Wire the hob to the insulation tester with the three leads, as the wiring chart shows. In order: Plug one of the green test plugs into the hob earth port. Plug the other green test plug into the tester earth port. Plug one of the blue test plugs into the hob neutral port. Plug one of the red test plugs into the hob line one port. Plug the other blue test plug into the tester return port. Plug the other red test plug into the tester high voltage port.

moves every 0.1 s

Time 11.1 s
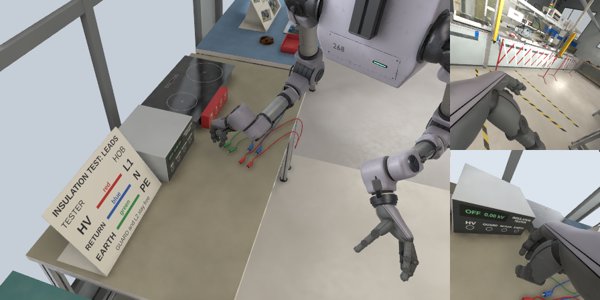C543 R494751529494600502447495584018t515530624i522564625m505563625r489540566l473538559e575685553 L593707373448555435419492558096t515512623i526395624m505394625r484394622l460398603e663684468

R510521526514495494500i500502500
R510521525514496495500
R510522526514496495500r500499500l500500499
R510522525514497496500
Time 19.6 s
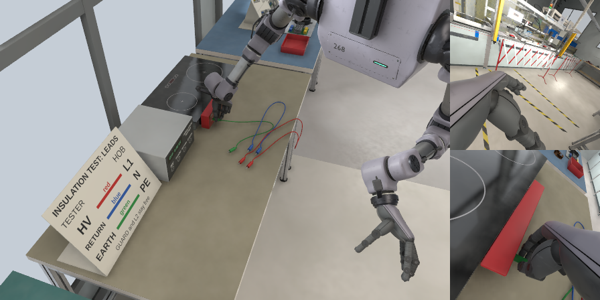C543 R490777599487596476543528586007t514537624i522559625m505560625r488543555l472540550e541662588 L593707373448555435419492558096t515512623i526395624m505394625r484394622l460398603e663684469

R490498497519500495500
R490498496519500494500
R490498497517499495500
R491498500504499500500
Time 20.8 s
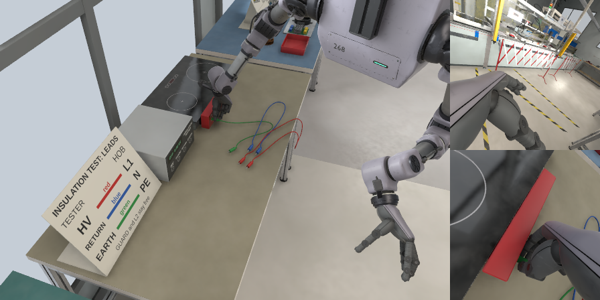C543 R489778600479587456540549577007t513537624i522559625m505560625r488543555l472540550e540658590 L593707373448555435419492558096t515512623i526395624m505394625r484394622l460398603e663684468

hold
hold
R496498501499500501500t505518493i499490496m500489495
R500498501499500500500t502506498i500497499m500496498
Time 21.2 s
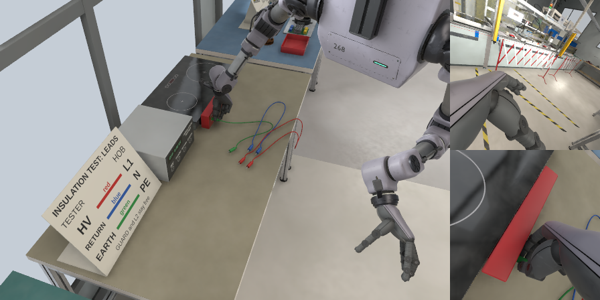C543 R489778600477585452539553575008t514537624i522560625m505560625r488543555l472540550e540658591 L593707373448555435419492558096t515512623i526395624m505394625r484394622l460398603e663684468

R500498501t499500500i500501500m500501500
R499499501t499500500
Rt499499500
R500498501i500501500m500500499
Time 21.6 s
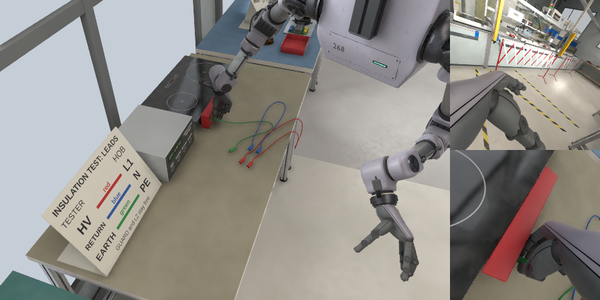C543 R489777600478585452539553575012t513535624i522561625m505562625r488543555l472540550e540657591 L593707373448555435419492558096t515512623i526395624m505394625r484394622l460398603e663684469

R505492501502499500500t500497500i500503500m500502500
R511486501503497499500t501494500i500505500m500505500r500499503l500499502
R518485495506493498500t501494500i500503500m500504500r500499505l501498505
R520486486509490497500t501496500m500501500r500499505l501498506
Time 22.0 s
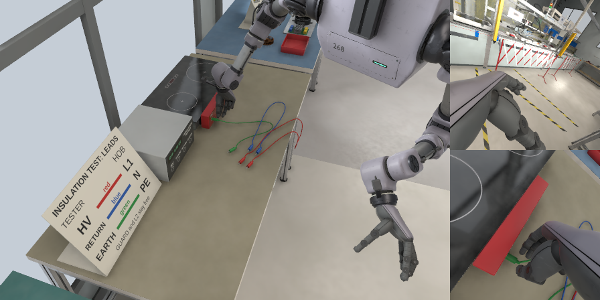C543 R495772599482589457535546581021t514530624i522565625m505566625r488542559l473539554e542651596 L593707373448555435419491558096t515512623i526395624m505394625r484394622l460398603e663684468

R520489478511488497500t501498500r500499506l500498505
R517492476512487498500r500499505l500499504
R515494474513486499500r500499504
R513496473513486500500
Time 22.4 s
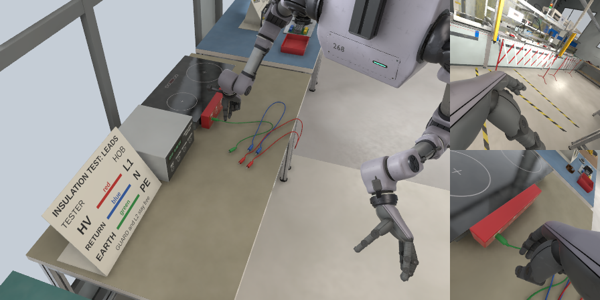C543 R501769591491595469522532592022t515529624i522565625m505566625r489540565l473537559e550651597 L593707373448555435419492558096t515512623i526395624m505394625r484394622l460398603e663684469

R511497473513486501500r500500501l500500501
R510498474513486501500r500500501
R509499474513486502500
R509499474513486502500
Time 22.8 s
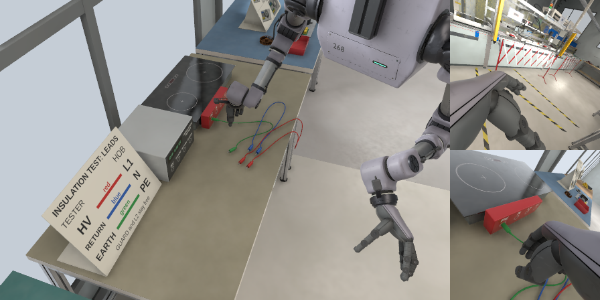C543 R506768580494599488499512599022t515529624i522565625m505566625r489540566l473537559e562661590 L593707373448555435419492558096t515512623i526395624m505394625r484394622l460398603e663684469

R509500475512486503500
R509500475512486504500
R509501476512486505500
R509502477513486505500
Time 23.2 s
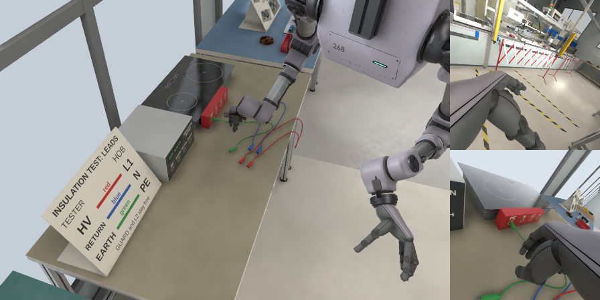C543 R509767572491600502481496598022t515529624i522565625m505565625r489540566l473537559e574671578 L593707373448555435419492558096t515512623i526395624m505394625r484394622l460398603e663684469

R509502478512486505500
R509502478511486506500
R510503480511485507500
R510504481510486507500
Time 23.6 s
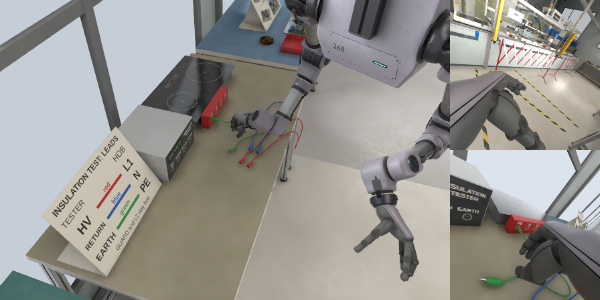C543 R512768563481597517463477590022t515529624i522565625m505566625r489540566l473537559e584676566 L593707373448555435419492558096t515512623i526395624m505394625r484394622l460398603e663684469

R510504481509486507500
R509504481509486508500
R509505484508487507500
R508505486506489506500
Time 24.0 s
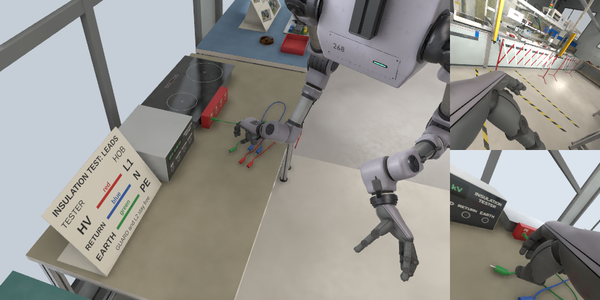C543 R516770555466591525448460576022t515529624i522565625m505566625r489540566l473537559e589678558 L593707373448555435419492558096t515512623i526395624m505394625r484394622l460398603e663684469

R506504490504492505500
R504503494502495504500
R502502497
R501500499500499500500
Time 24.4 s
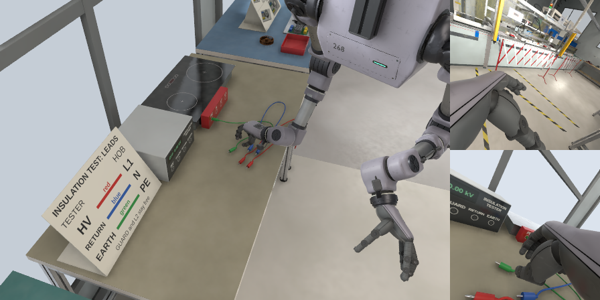C543 R517771553460588525446456571022t515529624i522565625m505566625r489540566l473537559e590679556 L593707373448555435419492558096t515512623i526395624m505394625r484394622l460398603e663684469

hold
hold
hold
hold
R497501502498500497500
